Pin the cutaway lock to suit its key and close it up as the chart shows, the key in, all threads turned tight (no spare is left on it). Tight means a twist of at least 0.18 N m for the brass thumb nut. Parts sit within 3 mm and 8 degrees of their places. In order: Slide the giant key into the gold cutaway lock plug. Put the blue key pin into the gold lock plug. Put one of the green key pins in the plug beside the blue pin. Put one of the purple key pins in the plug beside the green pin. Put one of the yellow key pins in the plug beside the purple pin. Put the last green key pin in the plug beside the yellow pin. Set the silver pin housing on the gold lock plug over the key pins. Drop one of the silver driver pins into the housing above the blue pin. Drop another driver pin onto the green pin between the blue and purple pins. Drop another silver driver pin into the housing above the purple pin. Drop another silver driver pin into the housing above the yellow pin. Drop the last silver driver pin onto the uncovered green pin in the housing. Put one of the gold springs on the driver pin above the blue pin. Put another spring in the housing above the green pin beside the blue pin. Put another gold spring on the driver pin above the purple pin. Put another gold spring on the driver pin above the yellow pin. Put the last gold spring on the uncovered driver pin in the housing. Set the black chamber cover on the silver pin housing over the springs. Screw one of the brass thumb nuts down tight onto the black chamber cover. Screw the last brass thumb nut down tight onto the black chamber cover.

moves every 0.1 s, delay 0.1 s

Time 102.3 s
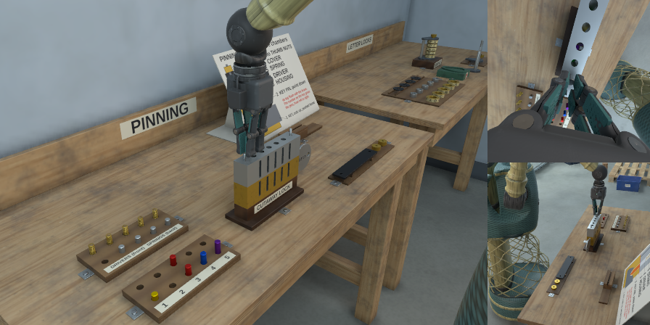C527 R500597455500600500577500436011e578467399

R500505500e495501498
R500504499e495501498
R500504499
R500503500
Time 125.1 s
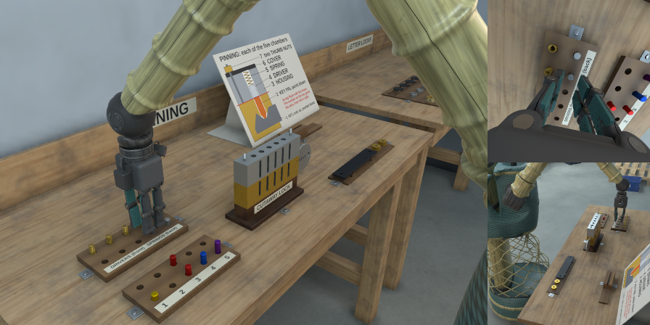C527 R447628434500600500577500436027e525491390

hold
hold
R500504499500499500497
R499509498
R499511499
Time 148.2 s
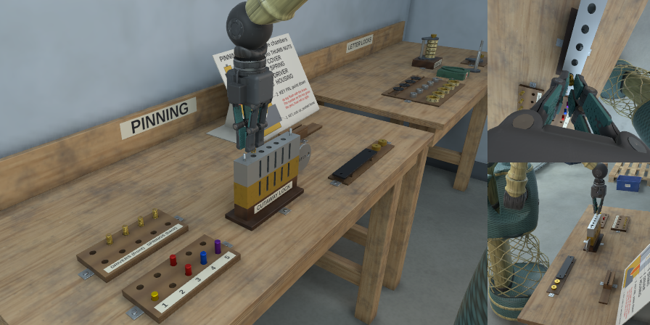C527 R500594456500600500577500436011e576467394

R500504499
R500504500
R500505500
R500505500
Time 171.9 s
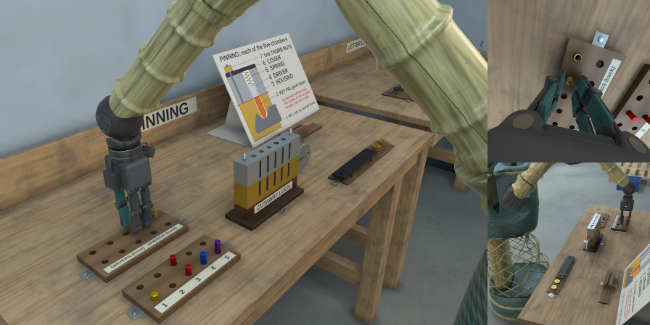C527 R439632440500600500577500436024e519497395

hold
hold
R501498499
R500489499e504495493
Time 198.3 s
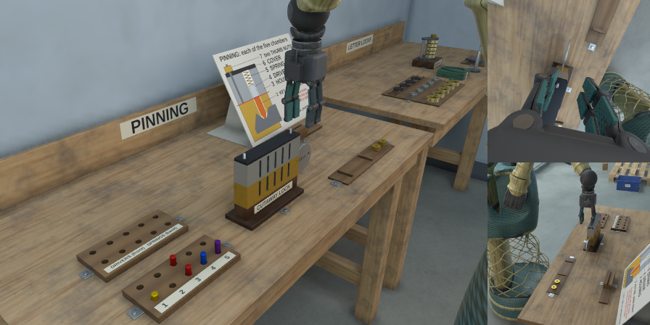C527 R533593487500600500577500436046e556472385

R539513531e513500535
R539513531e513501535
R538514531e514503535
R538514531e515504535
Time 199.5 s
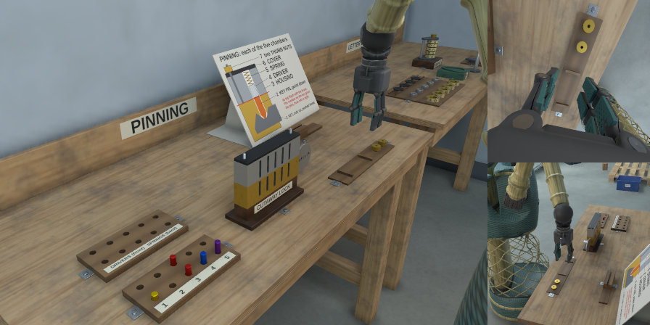C527 R584614529500600500577500436046e578479433

R528527523
R521529517e509517528
R511525509e503514521
R504518502
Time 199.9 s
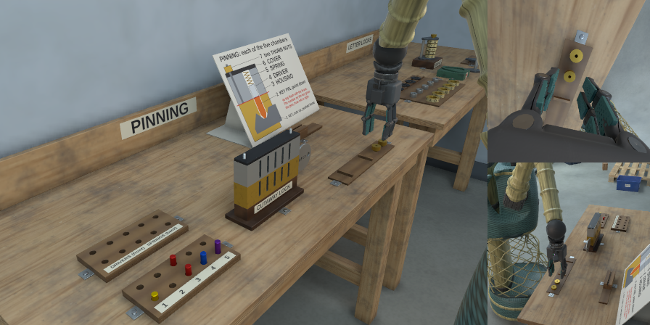C527 R595627538500600500577500436046e586486448

R501509499
R500503499
R499500499
hold
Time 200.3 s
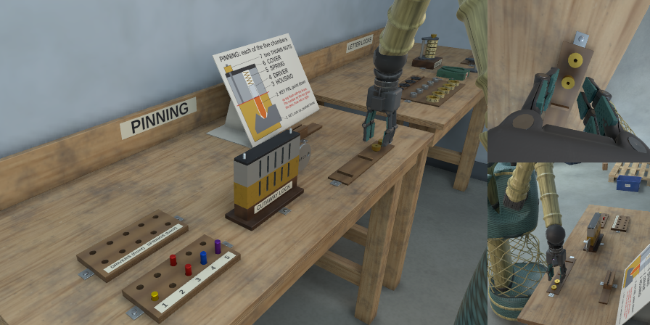C527 R596631538500600500577500436046e586488452

hold
hold
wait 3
R499505499500500500492
R499510499
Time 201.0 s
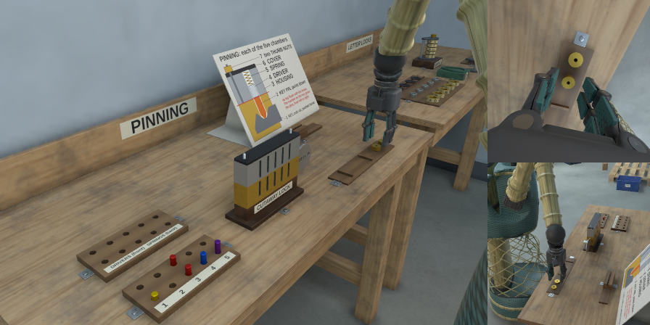C527 R595631538500600500577500436046e586488452

R500512499
R500511499
R500508499
R500504500
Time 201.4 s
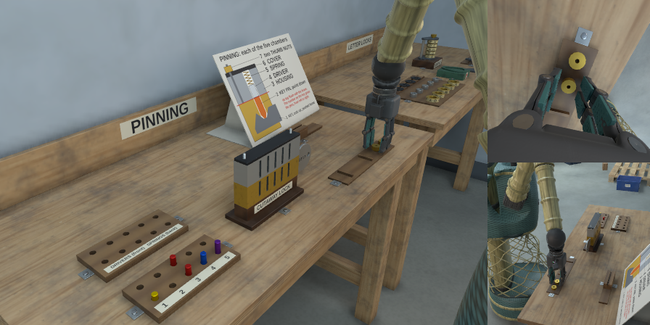C527 R595636538500600500577500436038e587490455

R500502500
hold
hold
R500499499500500500480
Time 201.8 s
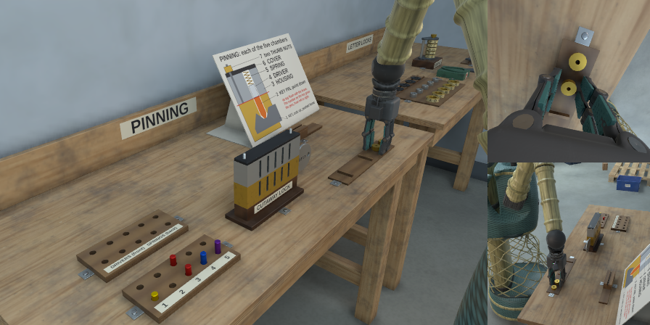C527 R595637538500600500577500436038e587491456

hold
hold
hold
R499497499
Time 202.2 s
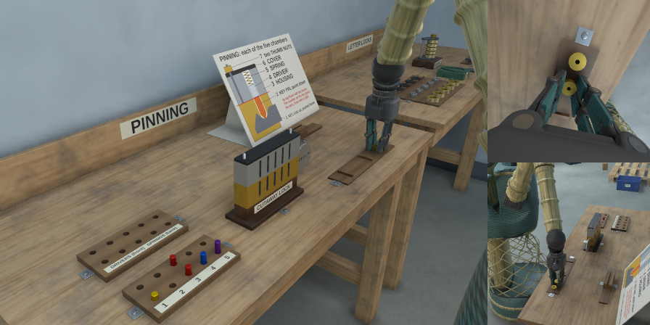C527 R595637538500600500577500436021e587491456

R498487498500501500496
R495476495
R484467485500500500500e486483473
R473463476
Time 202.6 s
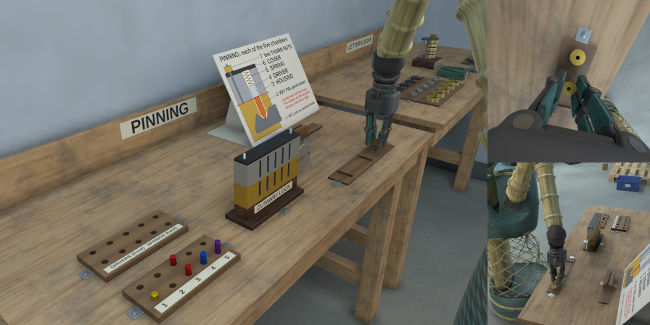C527 R594631537500600500577500436021e586488452

R466466470
R463469467
R463473467e478486462
R463477469e477488461
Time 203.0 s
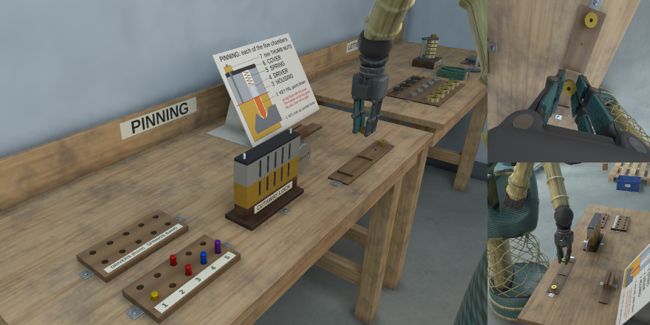C527 R579616523501600501577500436021e578479434

R461479469e480489461
R461478467e482490460
R461477465e482491459
R461479466e483493459
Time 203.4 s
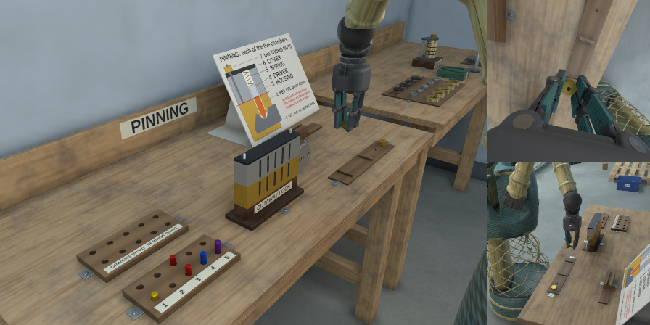C527 R562606509501600501577500436021e568474416

R460480467e485494460
R460481466e486496460
R460480466e486498460
R460481466e488499461
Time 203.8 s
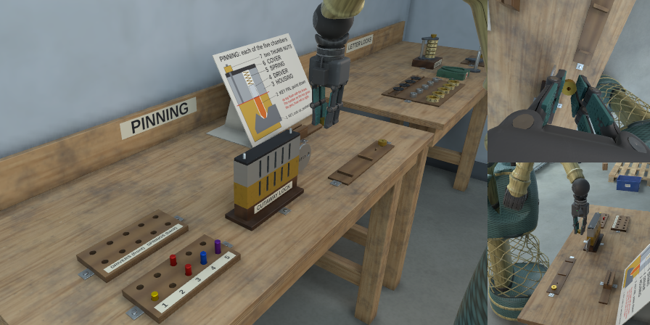C527 R545597494501600501577500436021e561472397

R460482466e489500461
R460483466e489502462
R459484466e489503464
R459485465e489504465
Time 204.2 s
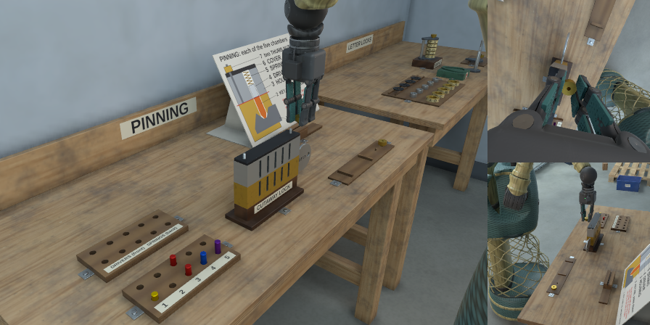C527 R528589479501600501577500436021e555472379

R459487465e493504468
R458489465e504500478
R458494465e512496488
R460500467e512496495
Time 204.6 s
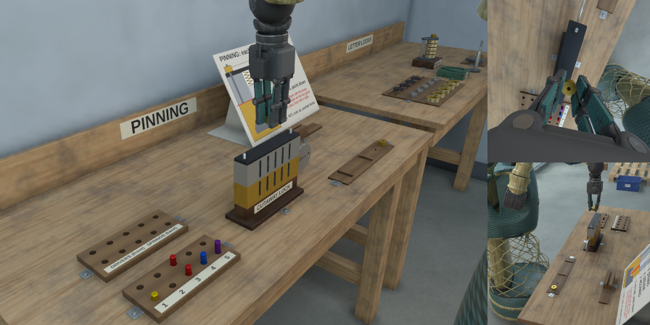C527 R510584463501600501577500436021e552474364

R467512473e509496506
R476521481e503498512
R488522490e497500511
R496518497e496501509
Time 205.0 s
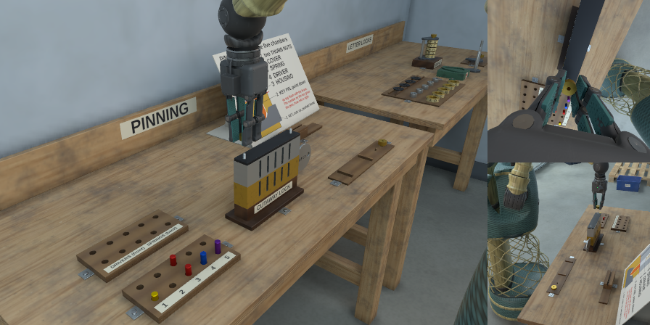C527 R497590452501600500577499436021e555473364

R499509499
R500503500
hold
hold
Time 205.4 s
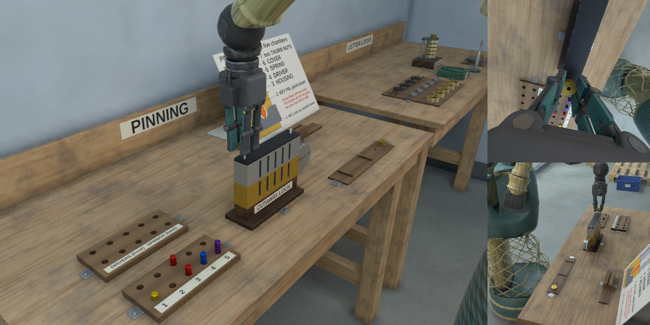C527 R497594452500600500577500436021e554473367

hold
hold
hold
R500500500
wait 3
R500500500
R501502499
R501503499
R501503499
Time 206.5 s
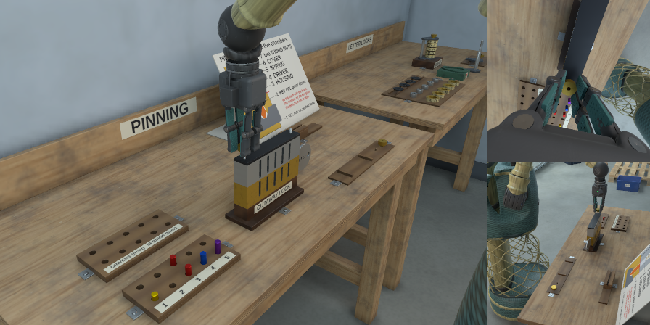C527 R497595452500600500577500436021e554473367

R500503500
R500503500
R500504500
R500504499
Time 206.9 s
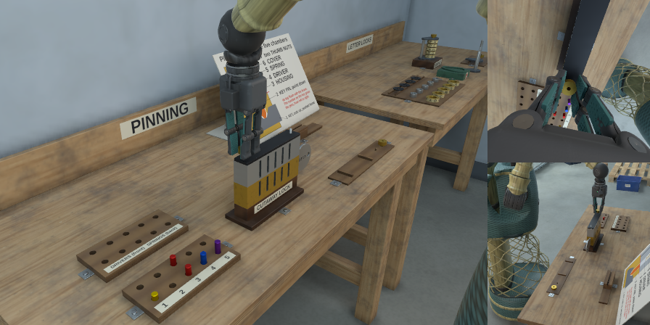C527 R497596452500600500577500436021e553473368

hold
R500501500
hold
hold
R500500500500519500492e490505490
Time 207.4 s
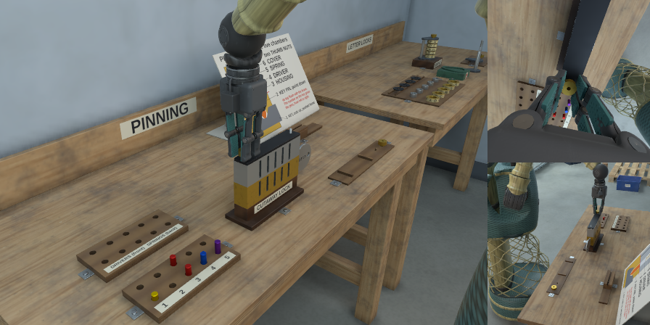C527 R497597452500600500577500436021e553473368

R499500500501539500500e487507487
R499500500501546500500e496502496
R500500500500546500500e500500500
R500500500500545500500e502499502
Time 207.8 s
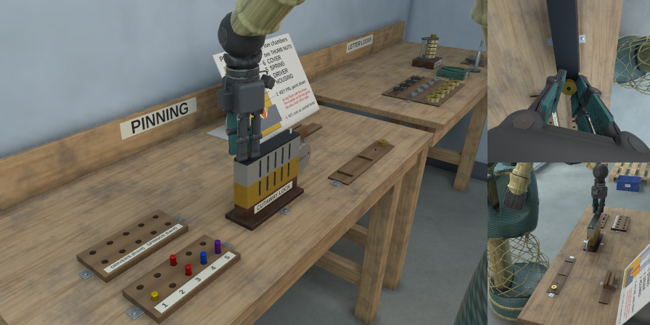C527 R497597452500600500540500408021e550475365

R500500500501546500500e501499501
R500500500501546500500e498501498
R499500500501546500500e499501499
R499500500501546500500e500500499
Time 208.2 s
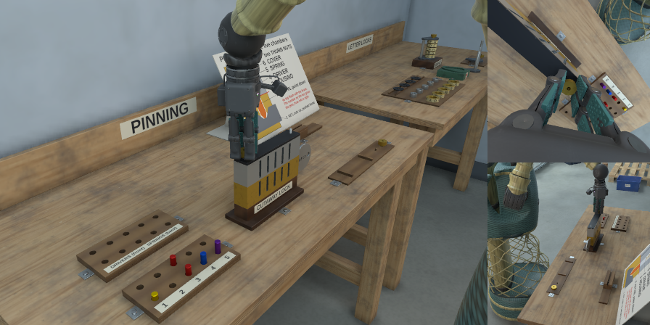C527 R497597452500600500472500404021e550475366

R500500500501545500500e499501498
R500500500501545500500e499501498
R500500500501545500500e500500499
R499499500501545500500e500500500
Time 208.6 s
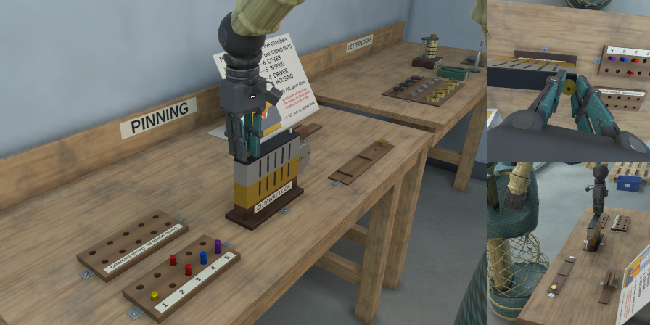C527 R497597452500600500417500445021e550475366

R499499500501546500500e501499501
R499499500501546500500e500500499
R499499500501545500500e498501497
R499499500501545500500e500500500
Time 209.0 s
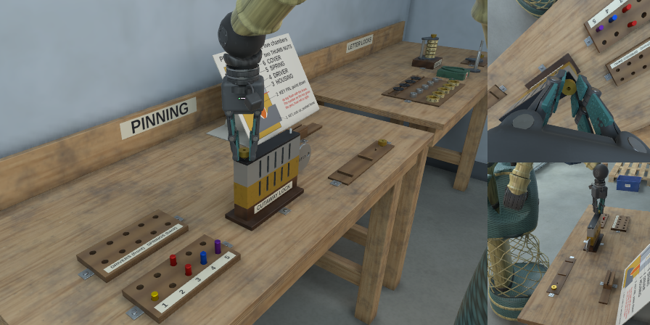C527 R497597452500600500401500511021e550474366

R499499500501546500500e500500500
R500499500501546501500e502499501
R499499500501545501500e501500500
R499499500501545500500e498502497
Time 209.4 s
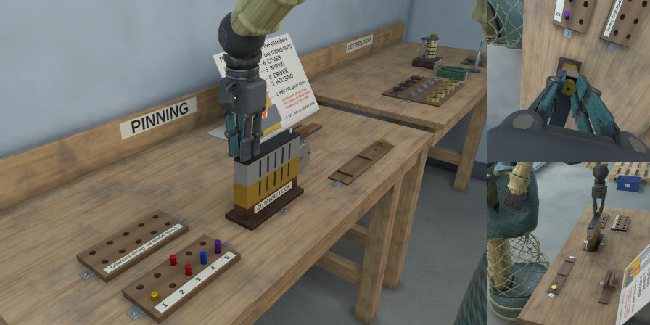C527 R497597452501600500431500572021e550474366

R499499500501546500500e501500500
R499499500501546501500e501499500
R500499500501538501510e500500499
R500499500500503500504
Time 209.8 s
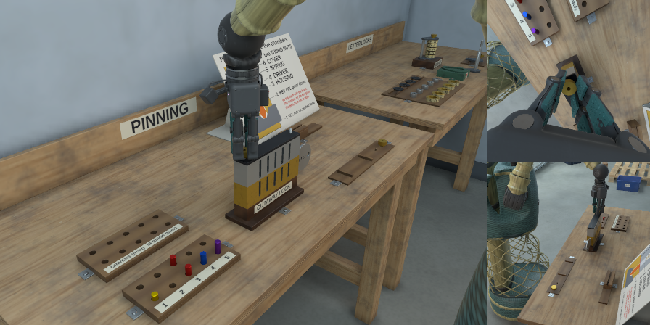C527 R497597452501600500485500599021e550475366

R500500500500465500511
R501500500500448500500e537484540
R501500500499445500500
R499499500499445500500
